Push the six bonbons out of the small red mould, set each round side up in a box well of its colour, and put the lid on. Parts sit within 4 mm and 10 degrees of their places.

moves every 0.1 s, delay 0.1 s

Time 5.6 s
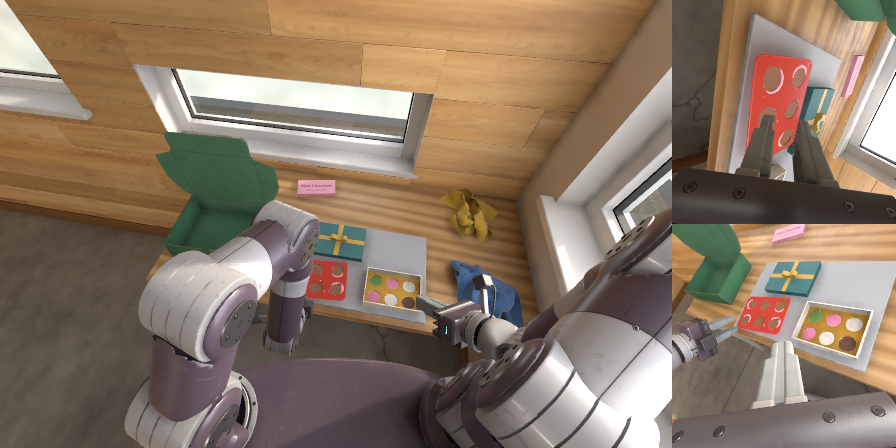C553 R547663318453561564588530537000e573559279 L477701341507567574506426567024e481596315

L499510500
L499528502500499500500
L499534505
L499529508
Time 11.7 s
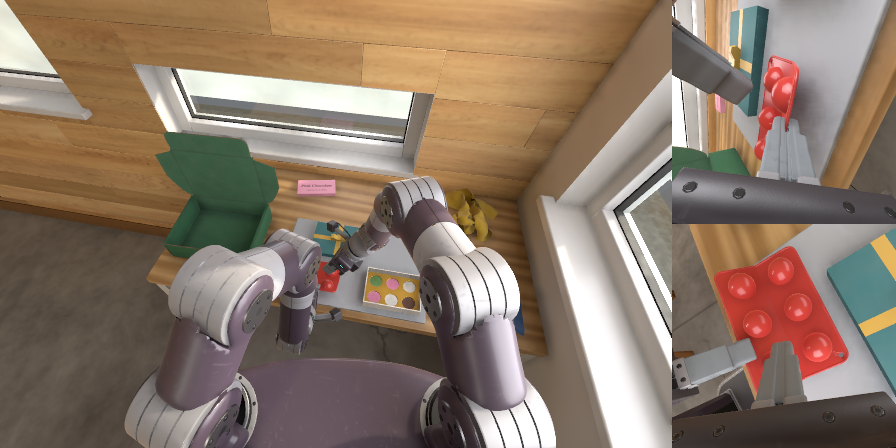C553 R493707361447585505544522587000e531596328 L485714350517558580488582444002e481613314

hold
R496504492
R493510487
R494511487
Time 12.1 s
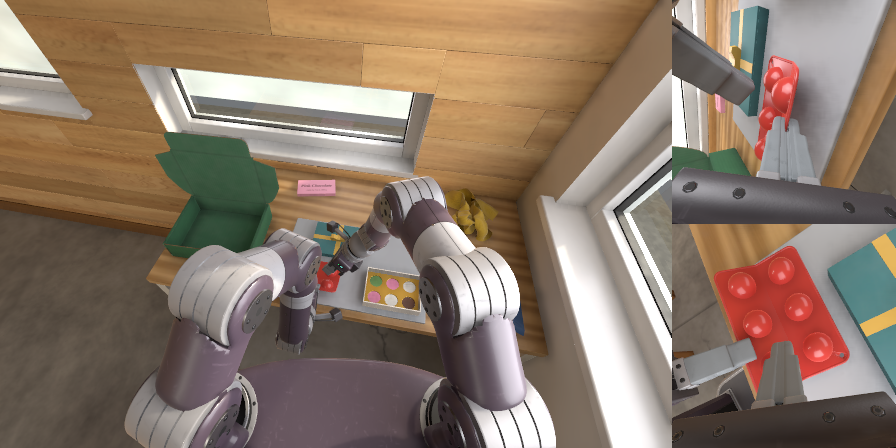C553 R491709359447585505544522587000e530597327 L485714350517558580488582444002e481613314

R497510490
R499510491
R499511490
R499509491
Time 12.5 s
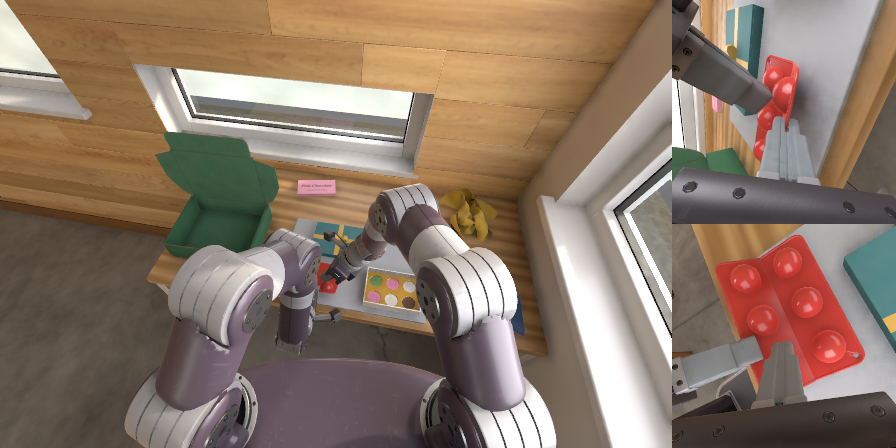C553 R490713356447585506544522587000e529600327 L485715350516559579488581443002e481613314

R500502497
R501494502
R500486509
R490485512
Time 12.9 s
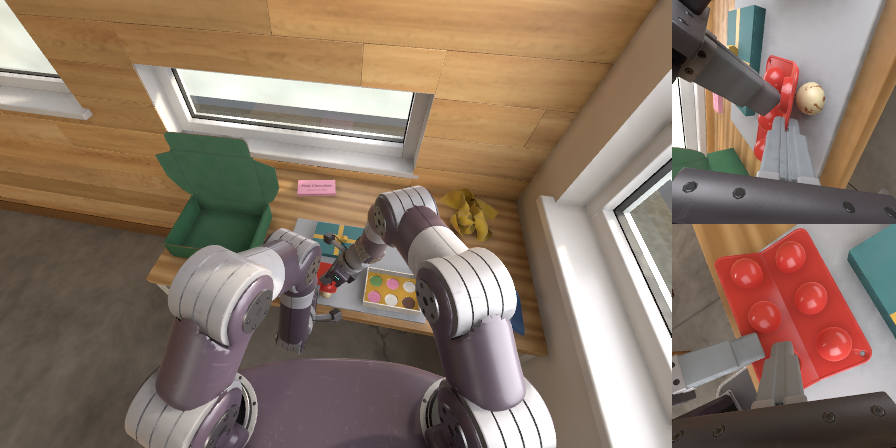C553 R490710358447585505544522587000e529598327 L485714350517558580488582443002e481613314

R478488512500501500500
R469494510
R466500506
R477508497
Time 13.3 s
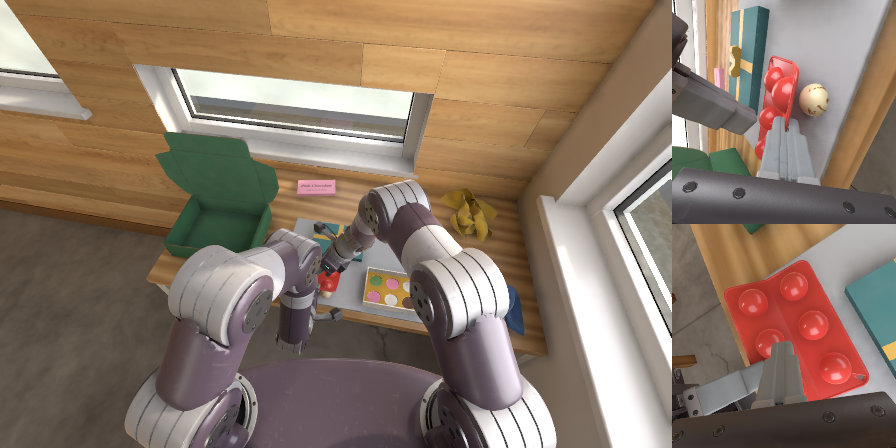C553 R480708362447585506545522587000e522599327 L485714350516558580488582444002e481613314

R490514490
R497514489
R499512491
R499509493
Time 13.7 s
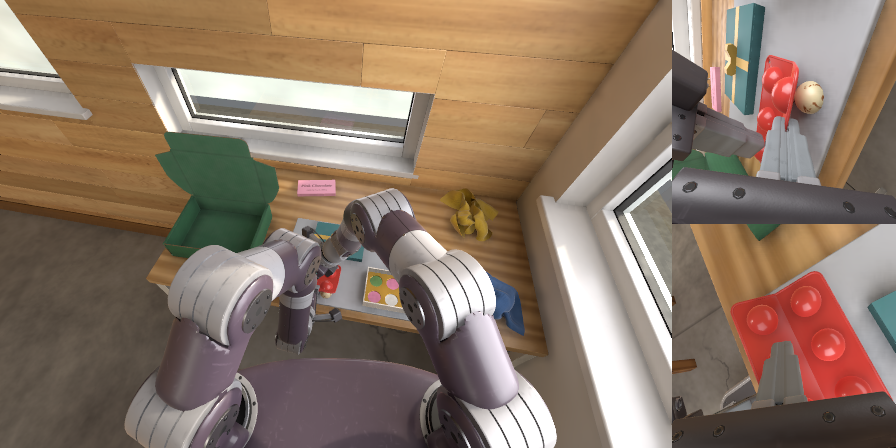C553 R475713359447585506545522587000e519603326 L485715350516558580488581443002e481613314

R500502498
R501494503
R499486509
R490485512
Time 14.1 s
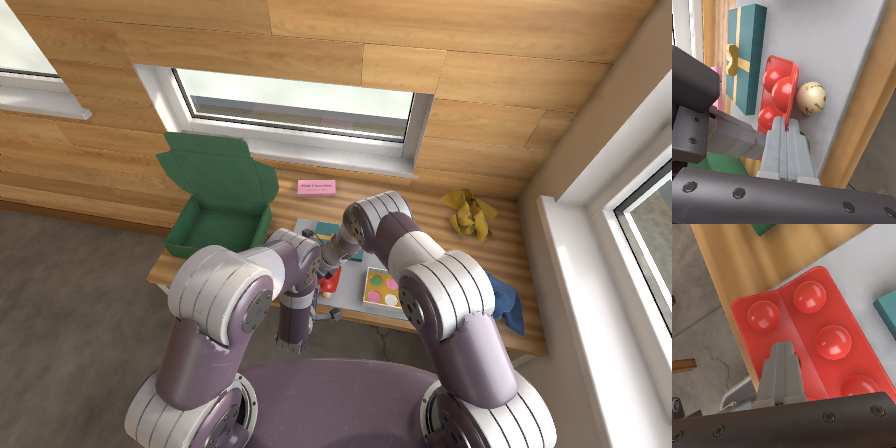C553 R475711360447585506545522586000e520601326 L485715350516558580489581443002e482613314

R479489513
R470494510
R467499506
R477508498501500500500
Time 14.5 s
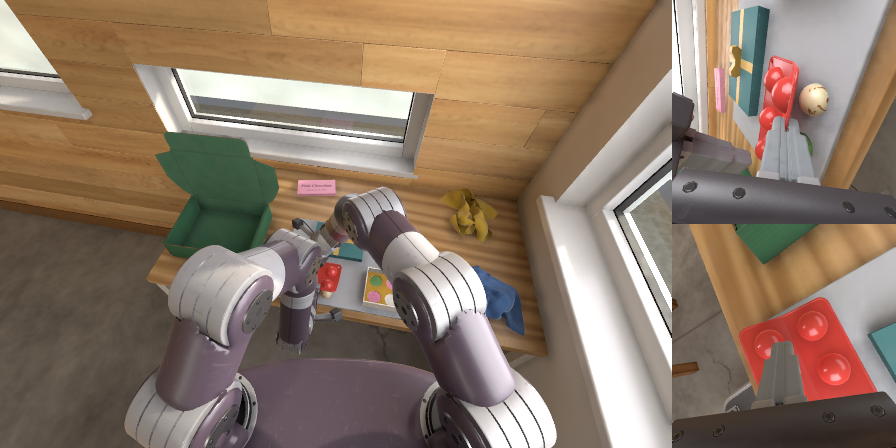C553 R463708365447585505545522587000e513603326 L486714350516558580488582444002e482613314

R490515490
R497514489
R499511490
hold
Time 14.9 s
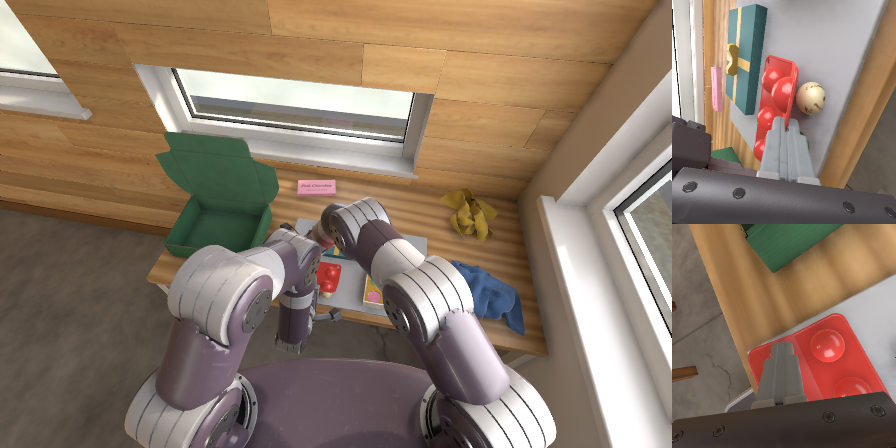C553 R460713362447585506545522587000e511607324 L485715350516558580489581443002e481613314

hold
R501502497
hold
R501500499
R503490509501500499500
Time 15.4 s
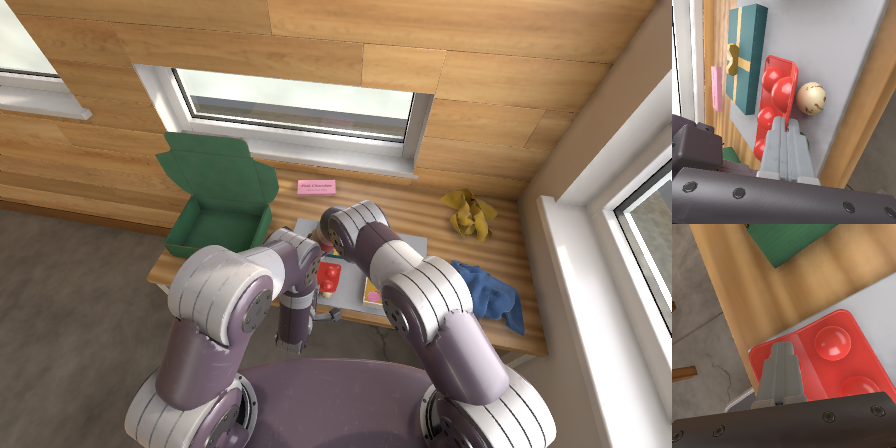C553 R460713362447585506545522587000e511607324 L485715350516558579490581442002e481613314

R506480521503500499500
R507484530508500499500
R507493533513500498500 L500498498
R507501528513500497500 L500494500
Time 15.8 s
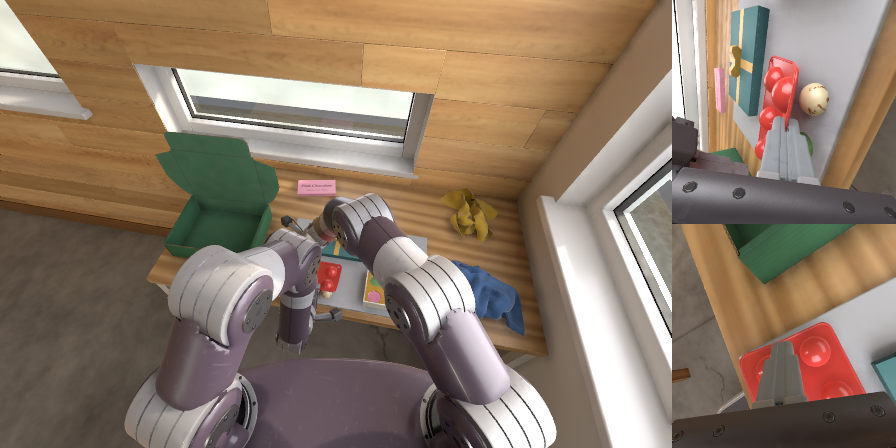C553 R462708372449585513545513588000e513605326 L485714350516557580488582444002e481613314

R506505520511500497500 L501489502
R503510508507500499500 L501486503
R500513498 L501487502
R499514493 L501493501
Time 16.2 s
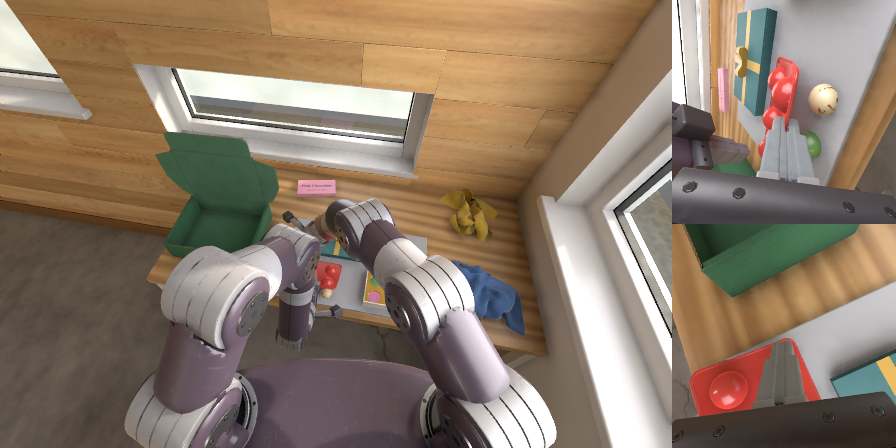C553 R464712378451584524545501589000e513610326 L486710351516558580488582443002e481608314

R499513492 L501497500
R500513492 L501497500
R500506497
R502494502500500499500
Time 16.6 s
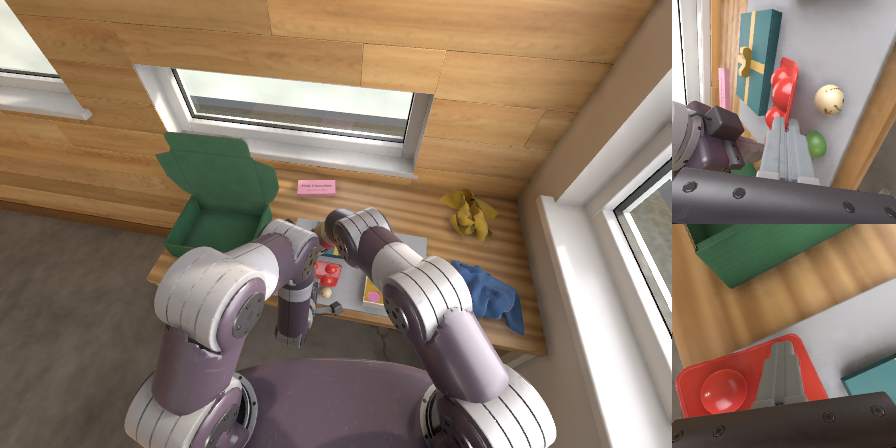C553 R463715377451584524545501589000e513612325 L486709352516559579489581442002e481607314

R505486505
R515485504
R525487500
R532492495
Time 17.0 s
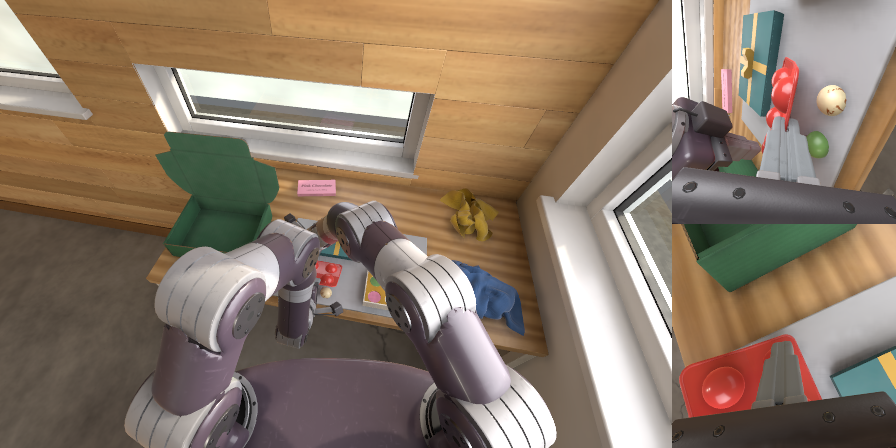C553 R468710378452584524545500589000e516606326 L486709352517558580488582444002e481607314

R534499491
R521509489
R508516489
R500515491
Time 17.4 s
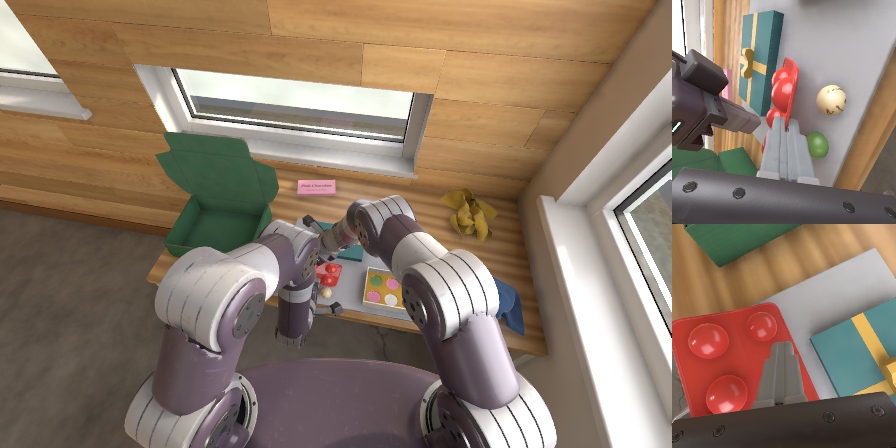C553 R478712375451584525545500589000e521606325 L486709352516558580488582443002e481607314

R499513492
R499507496
R500503498
R501495502
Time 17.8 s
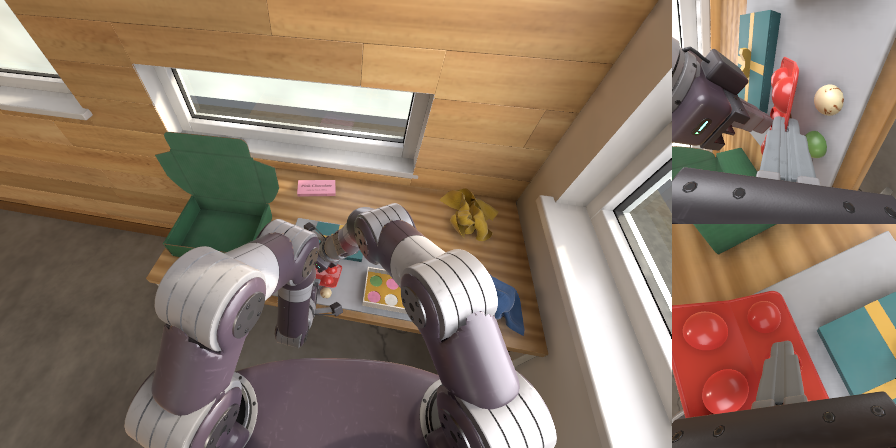C553 R478715374451584525545500589000e521608324 L486709352516559579487581443002e481607314

R505487505
R515484504
R525487500
R531493496
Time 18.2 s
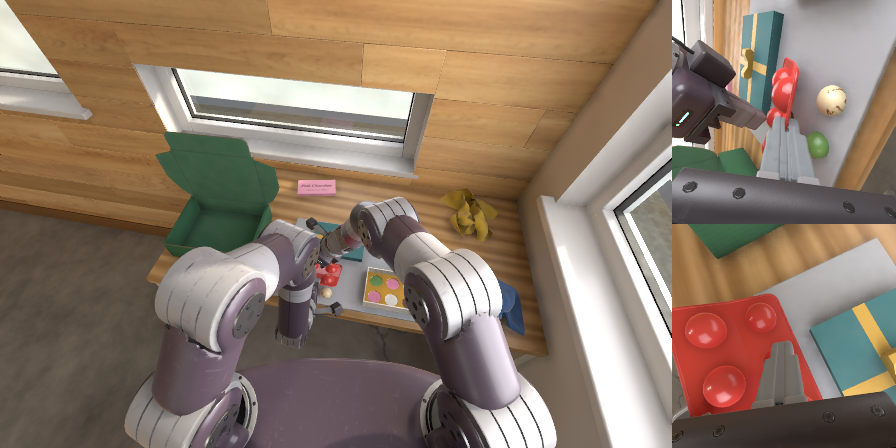C553 R483710375451584524545500589000e526603325 L486709352517558580488582444002e481607314

R533500492
R521508490
R507516489
R499516491500500500500e498513500
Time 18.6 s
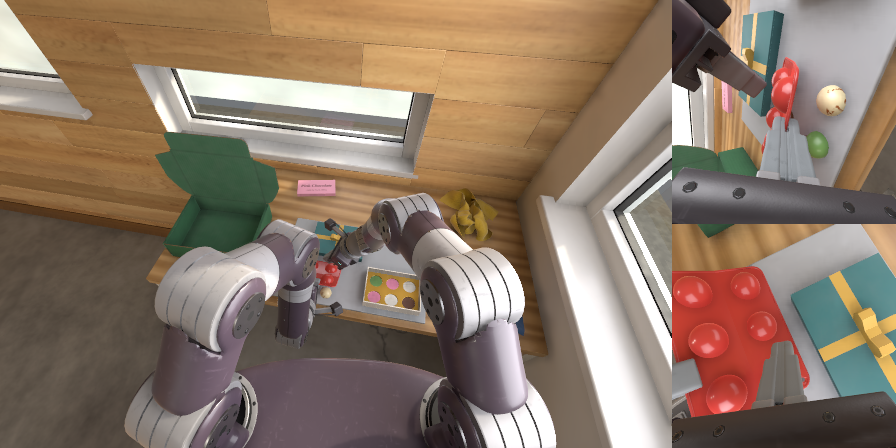C553 R494713372451584525545500589000e531604324 L486709352516558580488582443002e481607314

R498512492e498509502
R499506496
hold
hold
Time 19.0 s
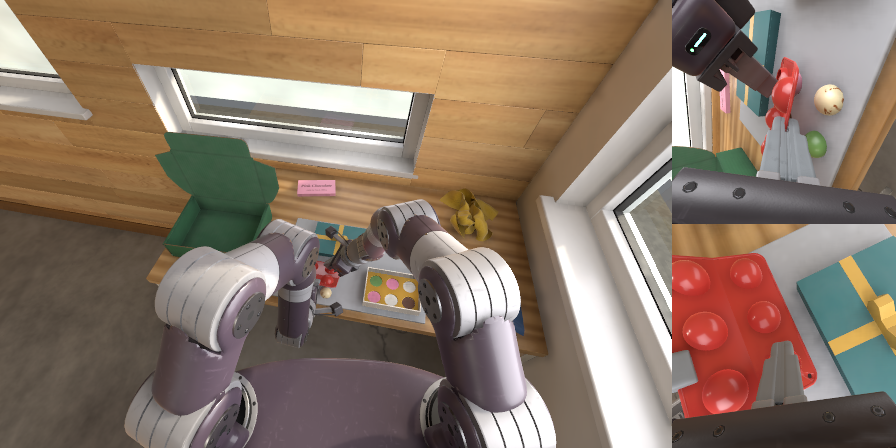C553 R493715371451584525545500589000e531606325 L486709352516559579488581443002e481607314

R502489503
R505474508 L500495500
R509468506 L499486502
R510471500500500500510 L495475503500501501500
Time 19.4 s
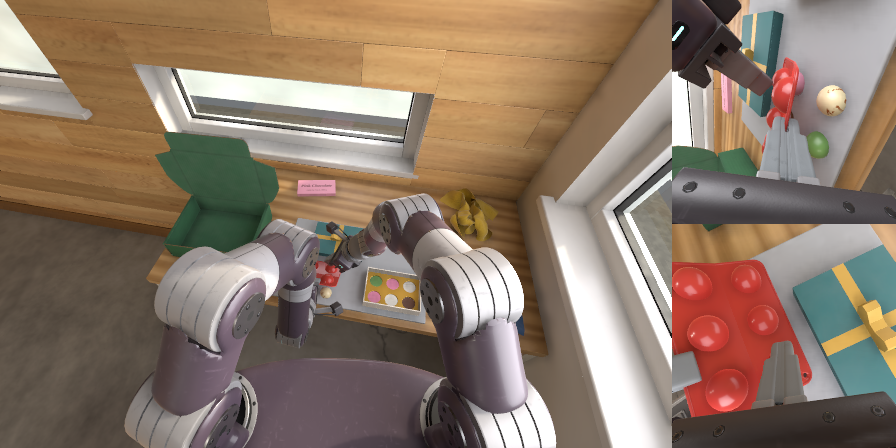C553 R495708372451584525545500589000e533598325 L486708352517558580488582443002e480605314

R506482496501497502507 L483468504501504506500
R500493494501493505500 L470466503503507510500
R497499494501492506506 L464463503503508512500
R497500495502492505510 L463461502503509513500
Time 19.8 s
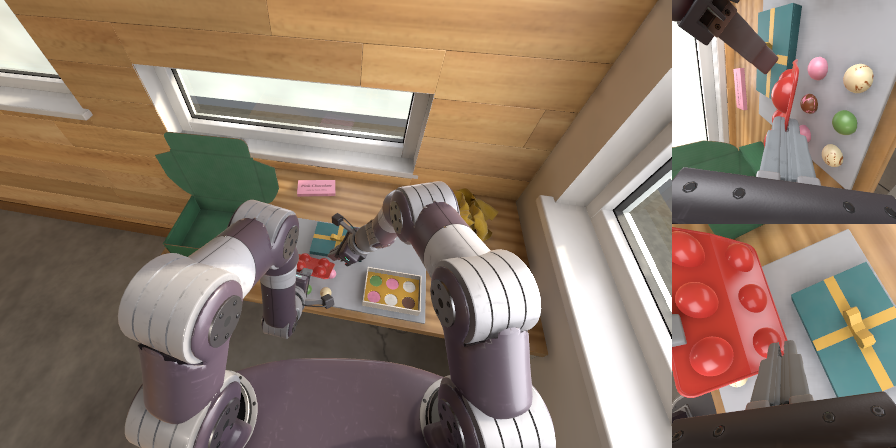C553 R497702371446581522539501592004e536595325 L477694354517558580475581447002e466589315

R498499494502492505500 L463461500504509514500
R498499493502492506507 L461462499504509515500
R498500493502492507500 L458466501503509514500
R497502494502492507512 L453472502502509513500
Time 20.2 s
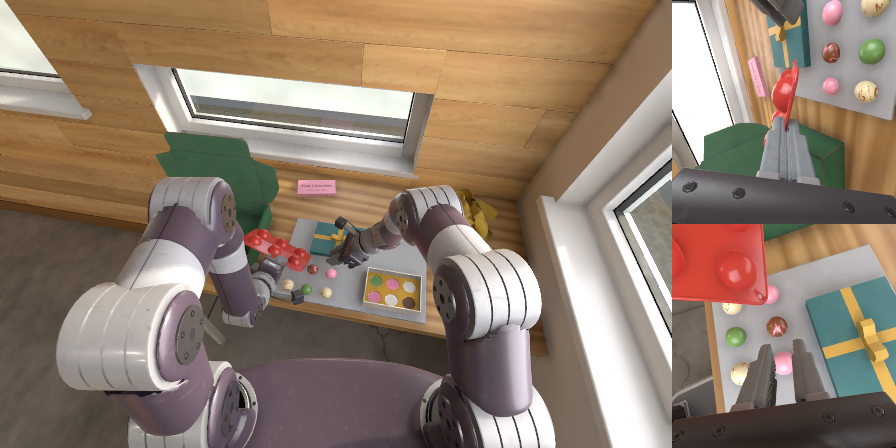C553 R496702369437576518528501596021e539599325 L460677354517558580452576456002e447573308

R496505496502495505500 L450480503502508512500e458481484
R495508498502497504510 L448485504503507511500e461488485
R494510499501498504500 L447488504503506510500e465492485
R495509500500500504500 L447490503502506510500e469494485
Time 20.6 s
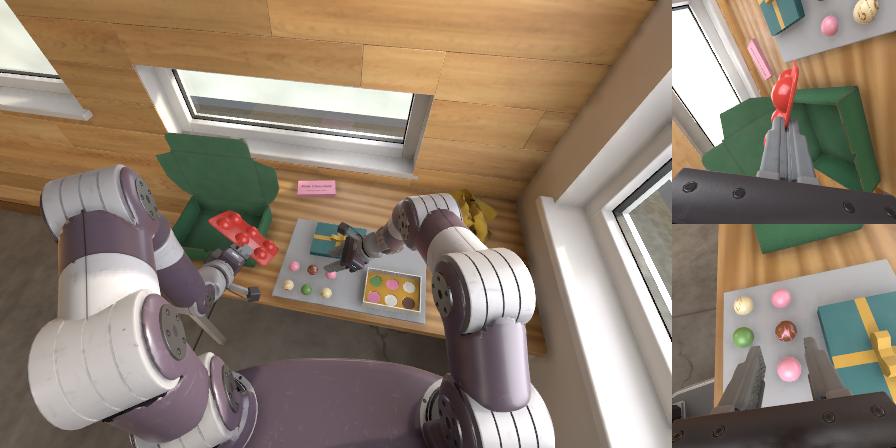C553 R494706368430570514520500598043e540606327 L438669356517557580435568466002e430567301

R497504500 L448490503502506510500e472495486
R500501499 L451490503502506510500e475497489
L469493501
hold
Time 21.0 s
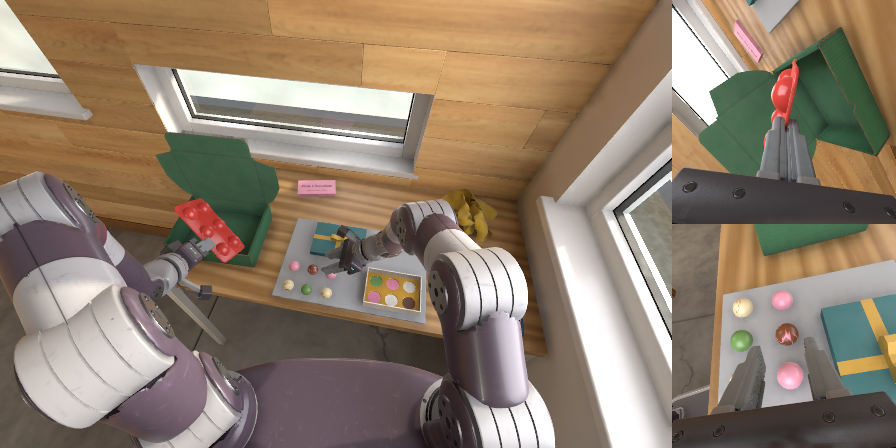C553 R493708368428568515520501598043e540608327 L416666358517558580423558474002e419566296

L501498500500500501500
hold
hold
hold
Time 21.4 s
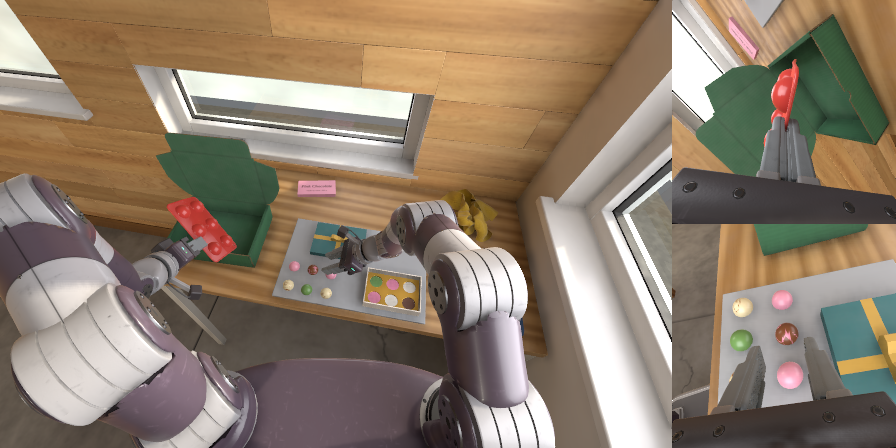C553 R493708368428568515521501598043e540608327 L415665358517558580422558474002e419566296

hold
R501499499 L502499499501500500500
hold
hold
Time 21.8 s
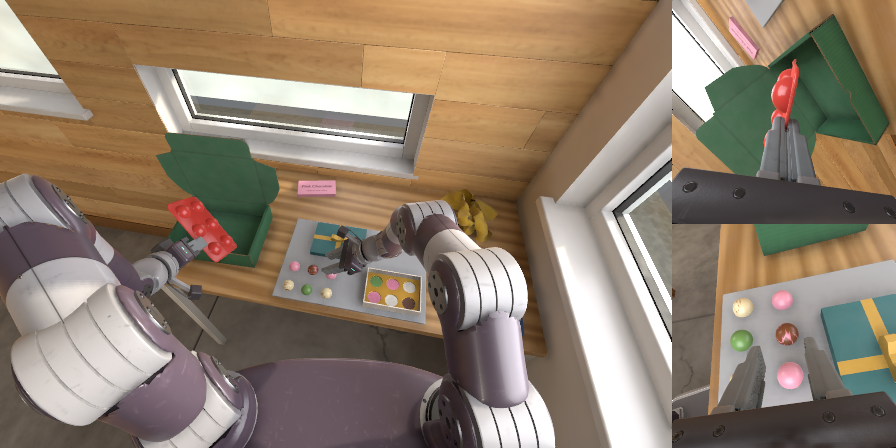C553 R493708368428568515521501598043e540608327 L416665358517558580423558475002e420566296

hold
R501511498 L501498498
R502524496
R502526497
